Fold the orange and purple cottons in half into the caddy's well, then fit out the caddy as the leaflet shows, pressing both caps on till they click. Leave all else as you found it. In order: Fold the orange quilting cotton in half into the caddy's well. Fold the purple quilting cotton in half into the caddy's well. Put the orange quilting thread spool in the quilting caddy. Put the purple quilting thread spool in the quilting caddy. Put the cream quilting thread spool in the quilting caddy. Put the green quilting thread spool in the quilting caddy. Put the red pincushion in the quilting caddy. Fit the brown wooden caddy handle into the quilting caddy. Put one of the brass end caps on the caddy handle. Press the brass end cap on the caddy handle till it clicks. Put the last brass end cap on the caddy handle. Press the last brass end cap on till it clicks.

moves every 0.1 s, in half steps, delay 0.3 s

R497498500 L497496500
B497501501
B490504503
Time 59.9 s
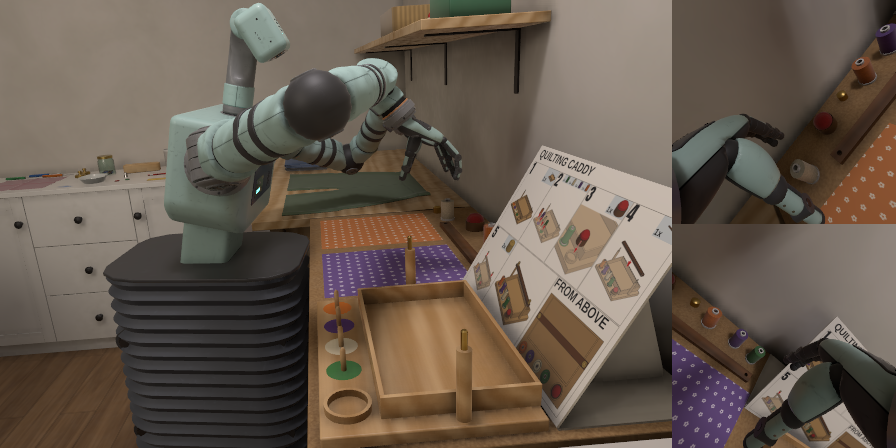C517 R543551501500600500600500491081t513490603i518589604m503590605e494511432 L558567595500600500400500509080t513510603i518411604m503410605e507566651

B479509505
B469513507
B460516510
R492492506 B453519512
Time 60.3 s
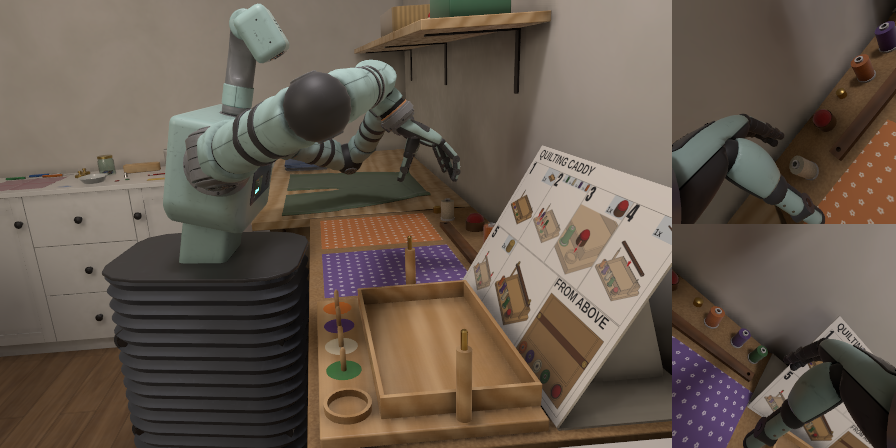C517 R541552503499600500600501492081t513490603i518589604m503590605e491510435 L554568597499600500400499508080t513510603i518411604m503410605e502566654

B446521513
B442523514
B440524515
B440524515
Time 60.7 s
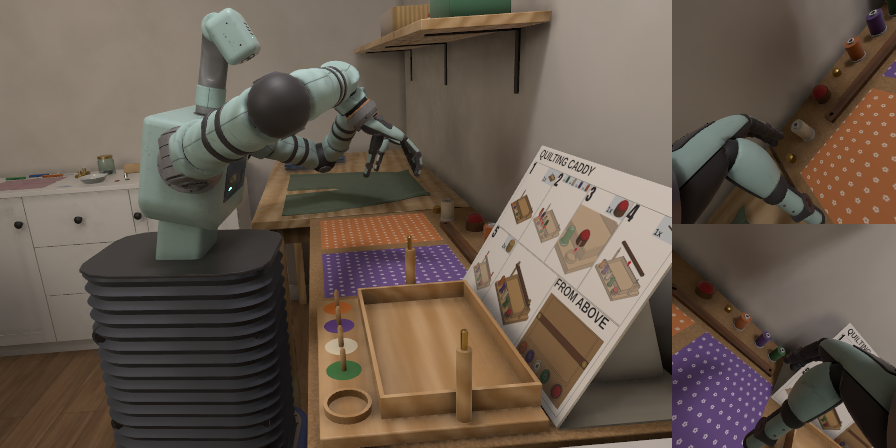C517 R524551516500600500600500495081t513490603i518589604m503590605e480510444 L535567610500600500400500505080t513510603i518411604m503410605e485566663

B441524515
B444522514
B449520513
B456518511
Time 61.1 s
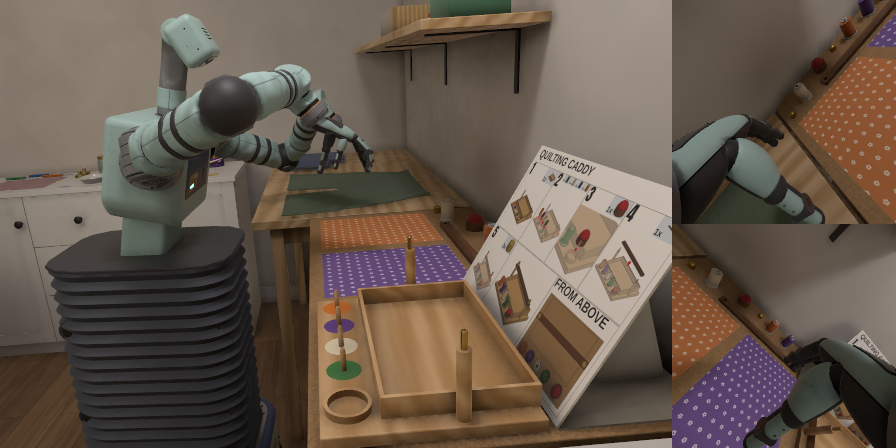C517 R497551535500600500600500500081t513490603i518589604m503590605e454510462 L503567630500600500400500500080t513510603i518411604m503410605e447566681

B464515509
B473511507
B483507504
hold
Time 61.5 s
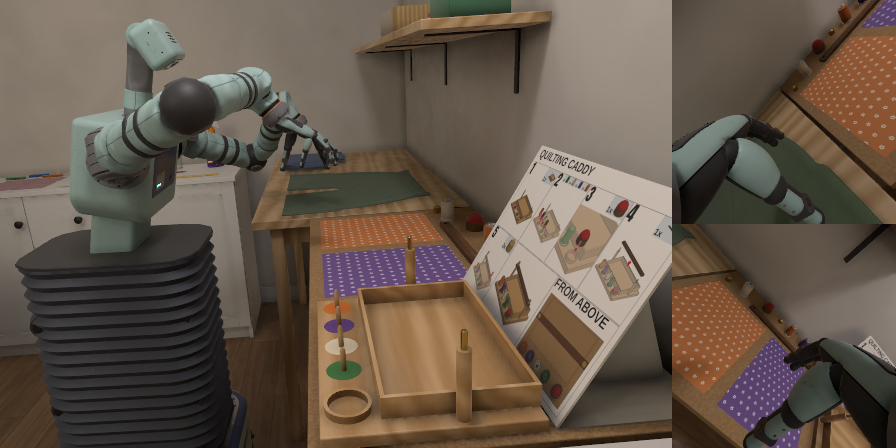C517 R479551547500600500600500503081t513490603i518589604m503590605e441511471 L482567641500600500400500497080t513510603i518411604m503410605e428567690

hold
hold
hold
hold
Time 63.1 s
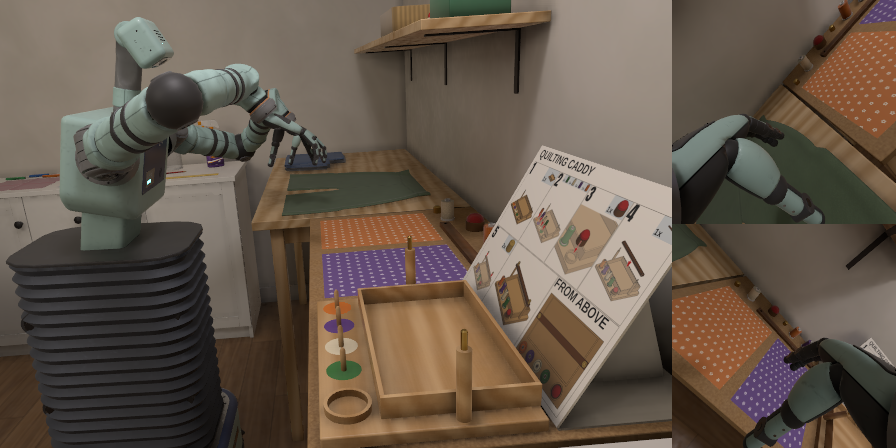C517 R474547550500600500600500504081t513490603i518589604m503590605e433505475 L476563645500600500400500496080t513510603i518411604m503410605e416553699

R500454500e489454505 L500454500e488436501
R500460500e489456505 L500458500e487444499
R499458498e489456505 L499458498e489444498
R497456500e489456505 L497456500e491446497
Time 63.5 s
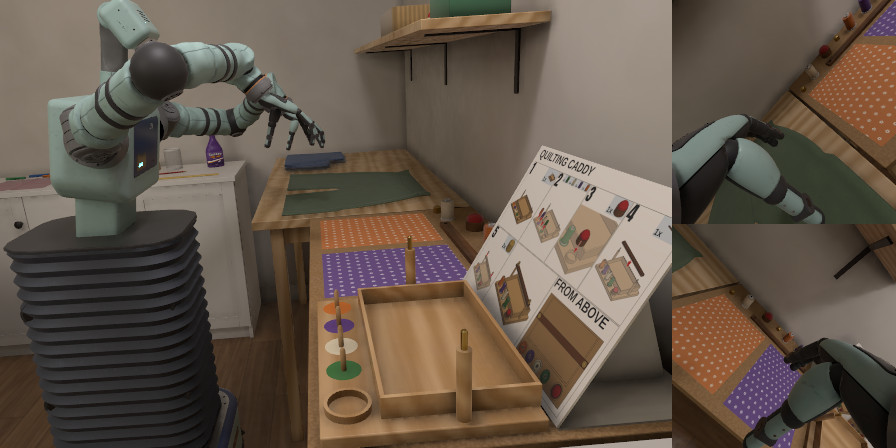C517 R473537550501600500600499504081t513490603i518589604m503590605e430496476 L475552644501600500400501496080t513510603i518411604m503410605e412538701

R497460500e492458506 L497458500e491452497
R499458498e492456506 L497458500e492448496
R499458498e492454506 L499456498e492446496
R499458498e492454506 L499456498e492446496
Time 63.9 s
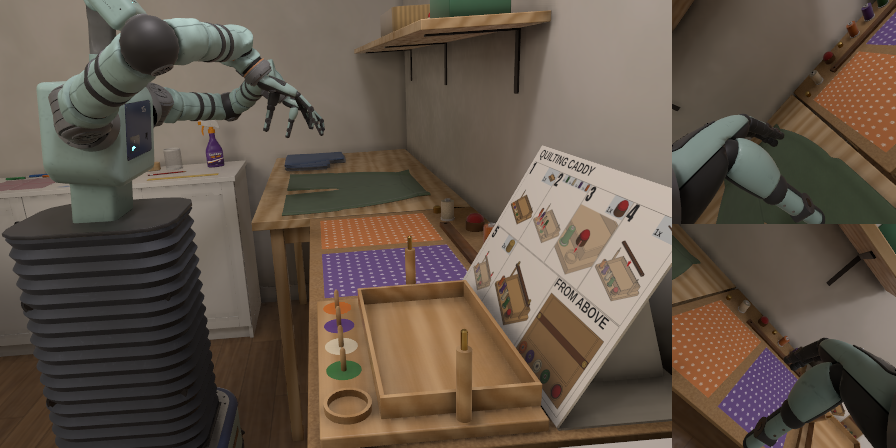C517 R474527550501600500600499504081t513490603i518589604m503590605e426483477 L476543645501600500400501496080t513510603i518411604m503410605e409522701

R499456498e492454506 L499458498e492448496
R497456500e492454506 L499456498e493446497
R500458500500500500500e495456506 L497458500e495448496
R500462500e495458506 L498462501e495450496
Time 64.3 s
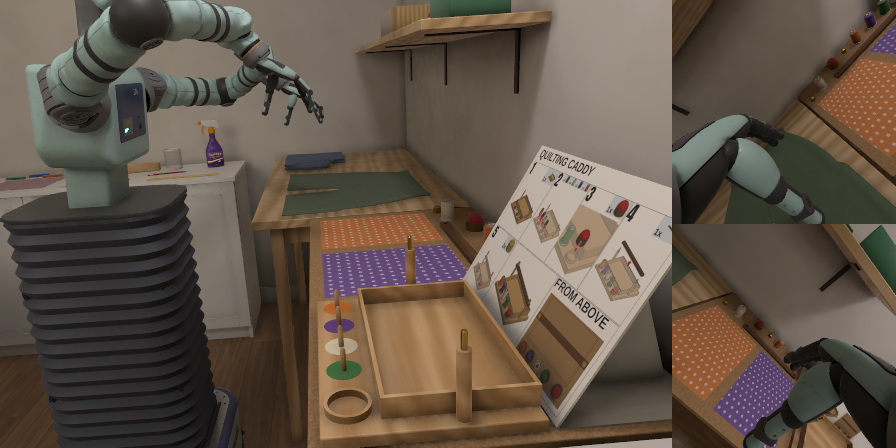C517 R474517550501600500600499504081t513490603i518589604m503590605e424472478 L476533645501600500400501496080t513510603i518411604m503410605e407509700

R499466498e496460505 L500466500e495454496
R499476498500500500500e498466504 L499476498e497462495
Re500480503 L499488498e499474498
R499498498 L499496498500500500500
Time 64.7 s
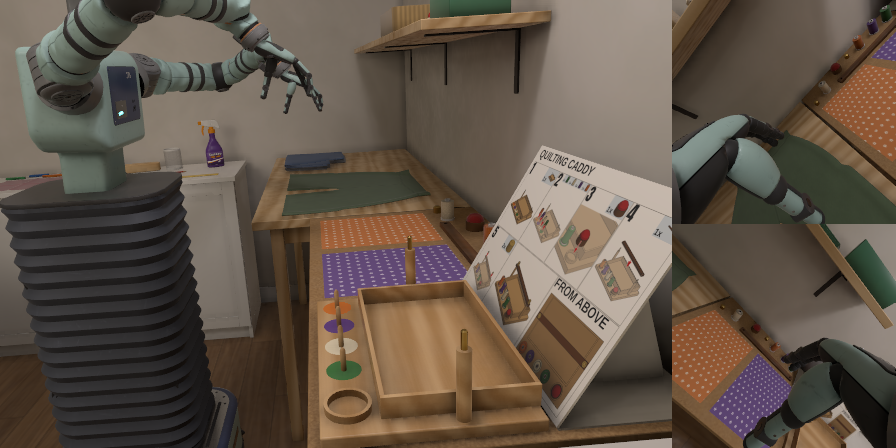C517 R474509550500600500600500504081t513490603i518589604m503590605e422463479 L476525645500600500400500496080t513510603i518411604m503410605e405498700

hold
hold
R497494500500500500500
L496494501500500500500
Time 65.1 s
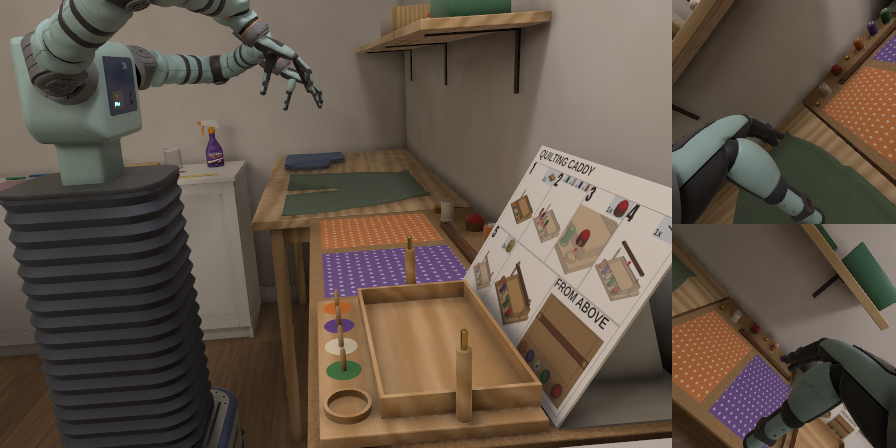C517 R474509550500600500600500504081t513490603i518589604m503590605e422460479 L476525645500600500400500496080t513510603i518411604m503410605e405495700

R496496501501500502500
R495502506507502503500
R492512513515506507500e503510498
R490520521522510511500e506512501 L499496498
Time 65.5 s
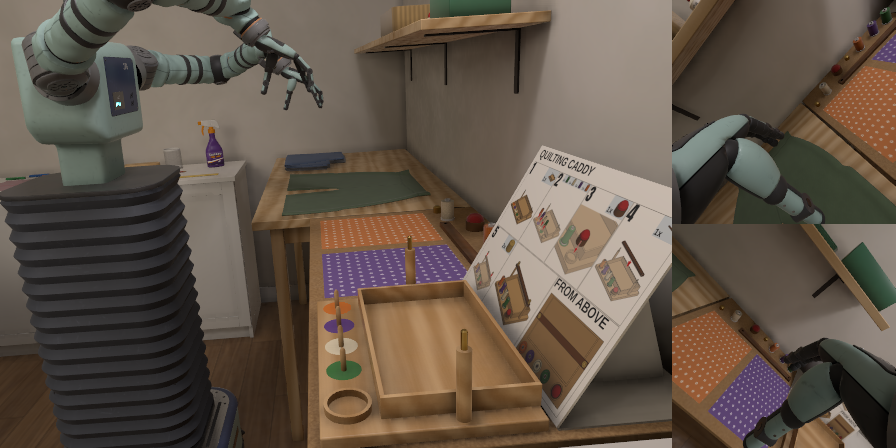C517 R474509550499600500600501504081t513490603i518589604m503590605e422460479 L476524645500600500400500496080t513510603i518411604m503410605e405494700

R486528529531514517500e507518500
R482534537540520523500e509524499
R478536545549526529500e509532496
R475536552555534537500e510540493
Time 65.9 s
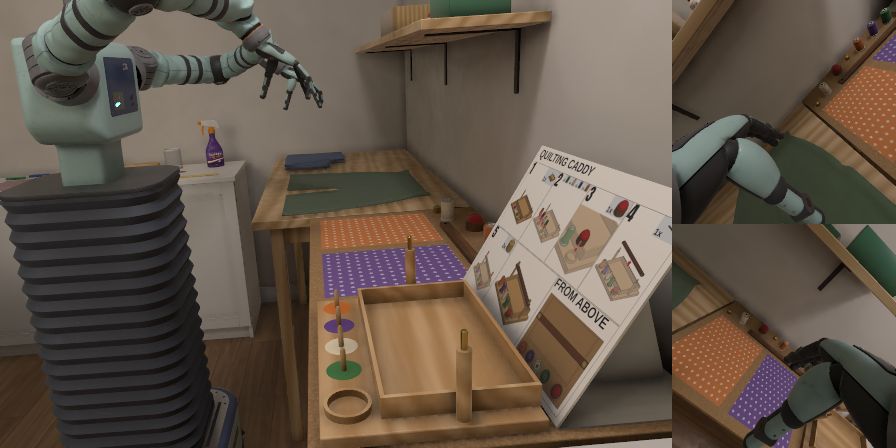C517 R472514555492598517600509497081t513490603i518589604m503590605e423463479 L476524645500600500400500496080t513510603i518411604m503410605e405495700

R471536557561540545500e510544493
R471532559567548554500e509548496
R474524557571556563500e506552491
R479520554574562575500e505556494
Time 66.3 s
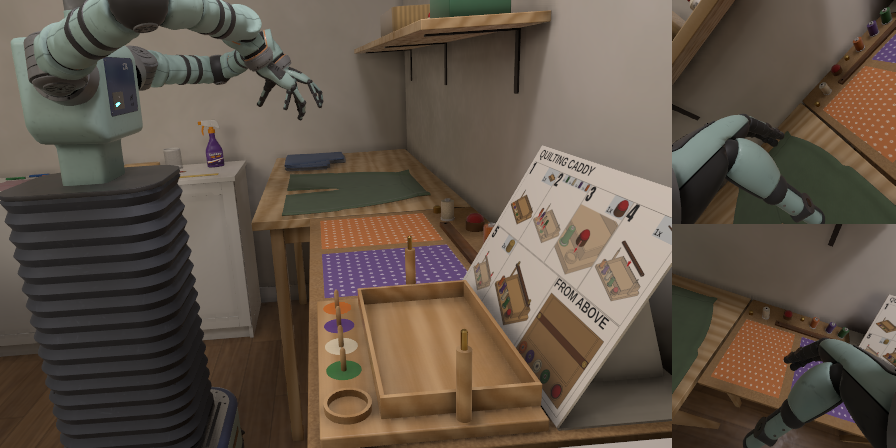C517 R467522568477578558590540483081t513490603i518589604m503590605e425471478 L476524645500600500400500496080t513510603i518411604m503410605e405494700

R487512548575568587500e503558493
R496510537575574597500e499564491
R506512525575576604500e496570491
R518516512573578612500e493572493
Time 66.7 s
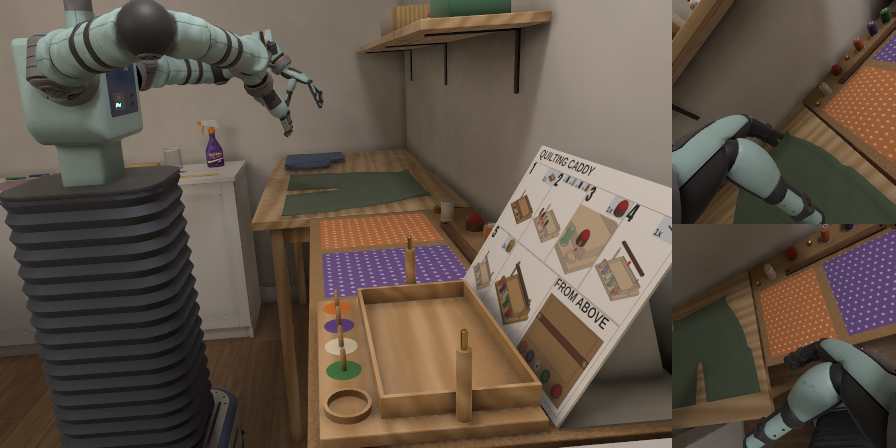C517 R463525582487521597544589486081t513490603i518589604m503590605e426482477 L476524645500600500400500496080t513510603i518411604m503410605e405494700

R528524498575578618500e488570489
R533534482576578620500
R536548468576576623500
R533558457578574619500e474572491
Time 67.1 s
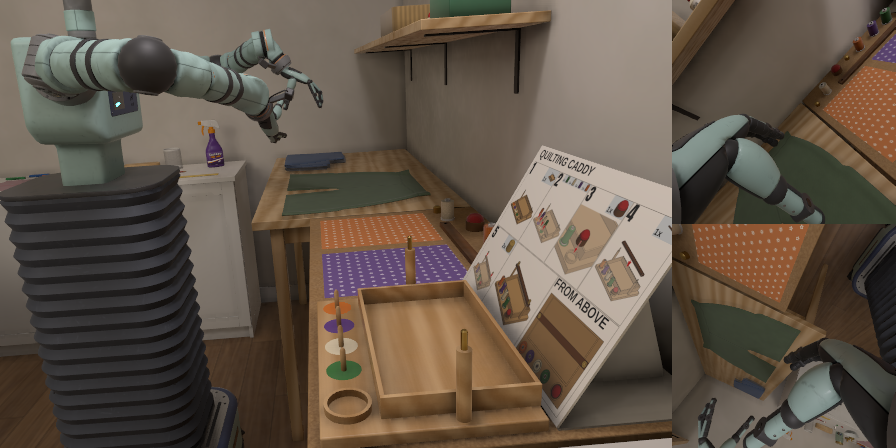C517 R470528585548479585469587539081t513490603i518589604m503590605e425497475 L476524645500600500400500496080t513510603i518411604m503410605e405494700

R529570448577574614500e473566492
R520580442577572607500e471560493
R510586437575572597500e469556495
R501588436572570586500e467552494
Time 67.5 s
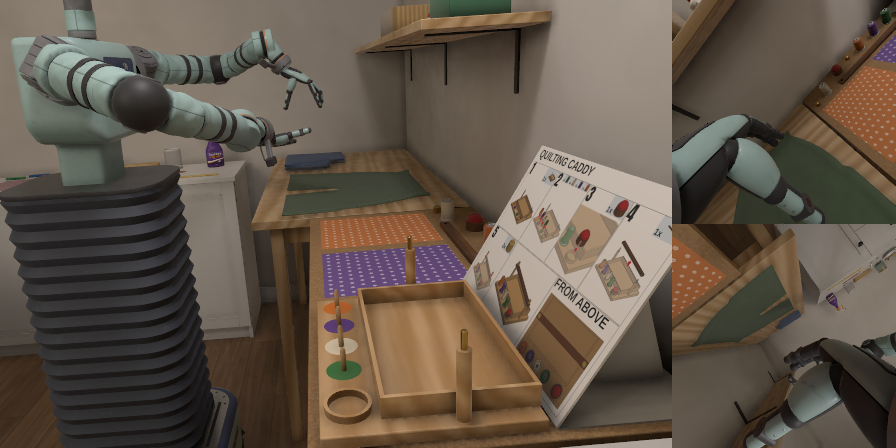C517 R478540576591504542458518589081t513490603i518589604m503590605e421508473 L476524645500600500400500496080t513510603i518411604m503410605e405494700

R493588434568568577500e468548496
R484582438560564565500e471542496
R477576443553562555500e472536498
R475568447546556546500e473532499
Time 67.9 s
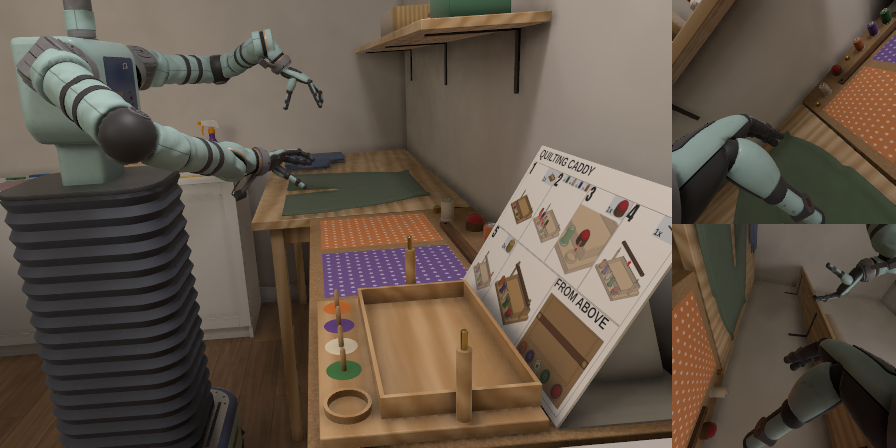C517 R480564559579561509529450581081t513490603i518589604m503590605e412523471 L476524645500600500400500496080t513510603i518411604m503410605e405494700

R475556454537550535500e477526499
R475548461529542528500e481522501
R478536469522534521500e486516500
R481526477516526516500e488512501
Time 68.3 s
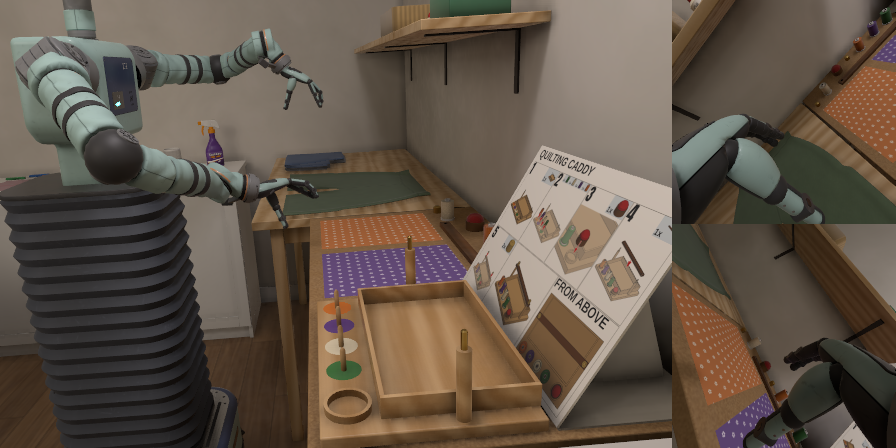C517 R474581547556583506575446538081t513490603i518589604m503590605e406530471 L476524645500600500400500496080t513510603i518411604m503410605e405495700

R486516488509516509500e493508500
R494504495504506502500
hold
R499496498500500500500
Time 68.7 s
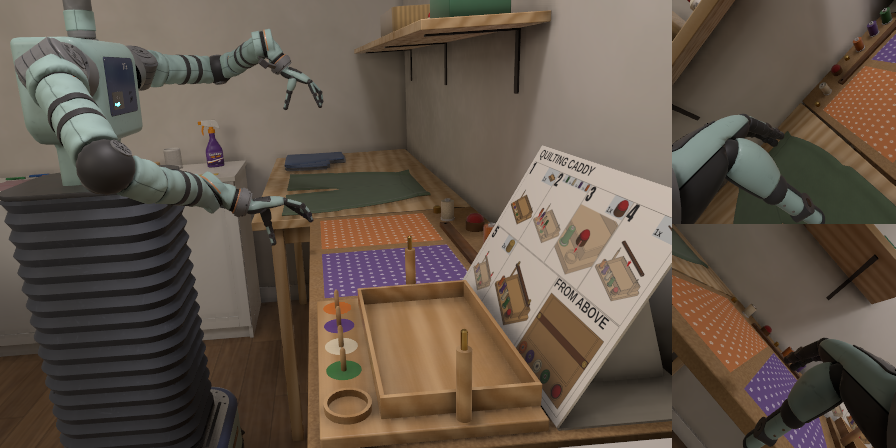C517 R470588542547588508587453516081t513490603i518589604m503590605e403532470 L476524645500600500400500496080t513510603i518411604m503410605e405494700

hold
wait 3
R497494500
hold
hold
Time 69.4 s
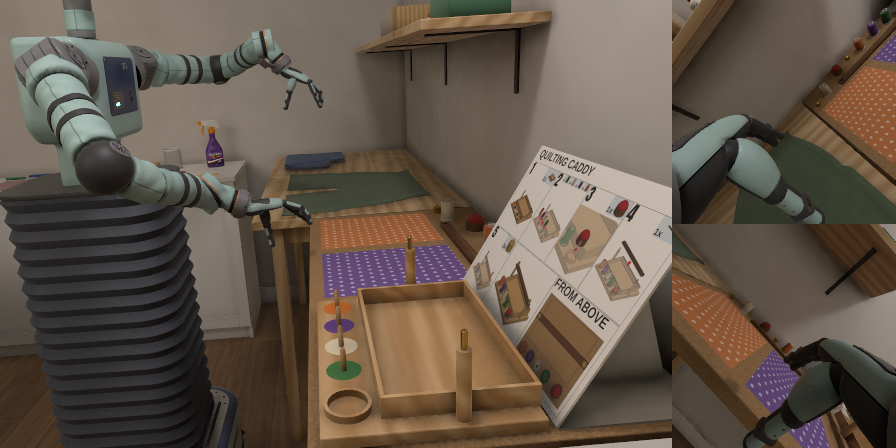C517 R470588542546588508587453514081t513490603i518589604m503590605e403533470 L476524645500600500400500496080t513510603i518411604m503410605e405494700

hold
L500502497
L514522488499496498500
L533556474498490497500e529532475
L551592457500488493500e542554456
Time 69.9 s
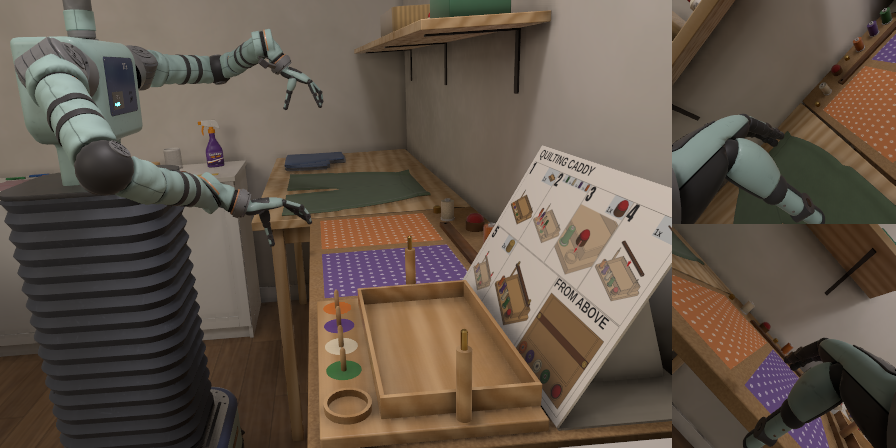C517 R469588542546588508587453514081t513490603i518589604m503590605e403533470 L476525645500600500400500496080t513510603i518411604m503410605e405495700

L556624434501488487500e548572440
L549646410502490482500e550584421
L533656387504498478500e544592406
L512650367504508475500e533592397
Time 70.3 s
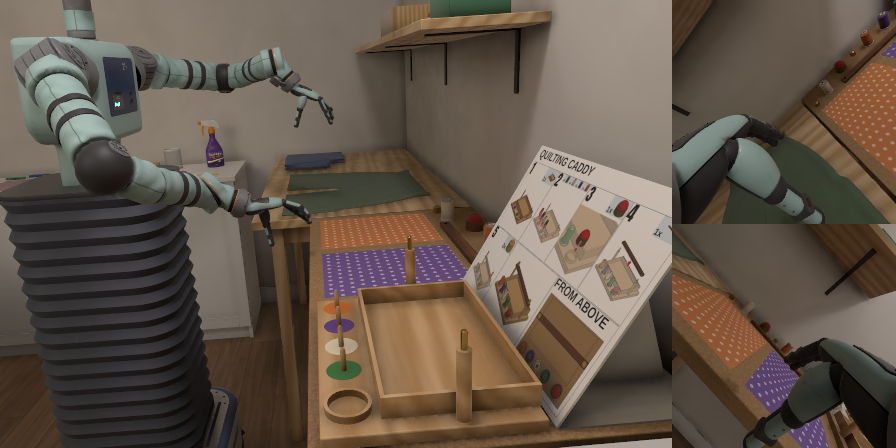C517 R469588542546588508587453514081t513490603i518589604m503590605e403533470 L485540638503600499401503489080t513510603i518411604m503410605e411502694

L491628358504518471500e520580396
R496496501 L473604360502524472500e508568404
L467576379500524476500e503552420
L471548413499518484500e500534444
